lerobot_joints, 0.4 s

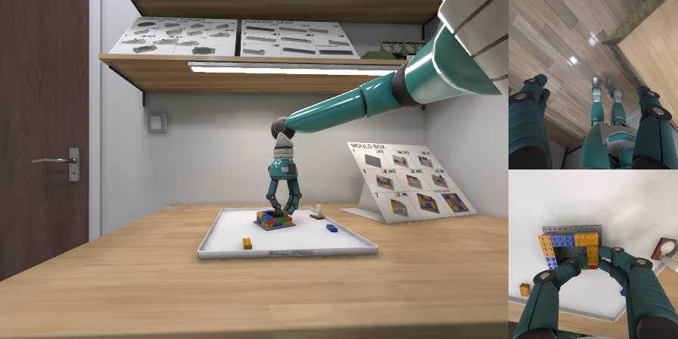R joints 89 107 -71 102 103 -78 127, 444 -484 45, 0 -1 -100, -33 -94 1, 13, tips 0 -16 146, 12 14 147, -12 14 147. L joints 138 69 -84 103 -63 95 -26, 470 156 219, 0 0 -100, 0 -100 0, 126, tips 0 75 145, 12 -74 147, -12 -74 147. Torso joints 384. Base. Head -46 0. Camera 158 -65 161, 70 -72 0, -72 -70 0
{"right_j1.pos": 88.7, "right_j2.pos": 106.9, "right_j3.pos": -71.2, "right_j4.pos": 102.1, "right_j5.pos": 102.7, "right_j6.pos": -77.8, "right_j7.pos": 126.6, "right_grip.pos": 11, "right_thumb_x.pos": 0.0, "right_thumb_y.pos": -16.2, "right_thumb_z.pos": 145.9, "right_index_x.pos": 11.5, "right_index_y.pos": 14.5, "right_index_z.pos": 146.5, "right_middle_x.pos": -11.5, "right_middle_y.pos": 14.2, "right_middle_z.pos": 147.2, "left_j1.pos": 137.8, "left_j2.pos": 69.4, "left_j3.pos": -84.5, "left_j4.pos": 103.4, "left_j5.pos": -63.3, "left_j6.pos": 95.1, "left_j7.pos": -25.8, "left_grip.pos": 100, "left_thumb_x.pos": 0.0, "left_thumb_y.pos": 75.1, "left_thumb_z.pos": 145.4, "left_index_x.pos": 11.5, "left_index_y.pos": -74.1, "left_index_z.pos": 146.5, "left_middle_x.pos": -11.5, "left_middle_y.pos": -74.1, "left_middle_z.pos": 146.5, "t1.pos": 384.1, "forward.pos": 0.0, "left.pos": 0.0, "turn_left.pos": 0.0, "pan.pos": -45.8, "tilt.pos": -0.1}

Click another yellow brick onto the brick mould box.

{"right_j1.pos": 88.7, "right_j2.pos": 106.9, "right_j3.pos": -71.2, "right_j4.pos": 102.1, "right_j5.pos": 102.7, "right_j6.pos": -77.8, "right_j7.pos": 126.6, "right_grip.pos": 16, "right_thumb_x.pos": 0.0, "right_thumb_y.pos": -19.2, "right_thumb_z.pos": 145.9, "right_index_x.pos": 11.5, "right_index_y.pos": 17.4, "right_index_z.pos": 146.5, "right_middle_x.pos": -11.5, "right_middle_y.pos": 19.4, "right_middle_z.pos": 146.9, "left_j1.pos": 137.8, "left_j2.pos": 69.4, "left_j3.pos": -84.5, "left_j4.pos": 103.4, "left_j5.pos": -63.3, "left_j6.pos": 95.1, "left_j7.pos": -25.8, "left_grip.pos": 100, "left_thumb_x.pos": 0.0, "left_thumb_y.pos": 75.1, "left_thumb_z.pos": 145.4, "left_index_x.pos": 11.5, "left_index_y.pos": -74.1, "left_index_z.pos": 146.5, "left_middle_x.pos": -11.5, "left_middle_y.pos": -74.1, "left_middle_z.pos": 146.5, "t1.pos": 384.1, "forward.pos": 0.0, "left.pos": 0.1, "turn_left.pos": 0.0, "pan.pos": -45.7, "tilt.pos": -0.1}
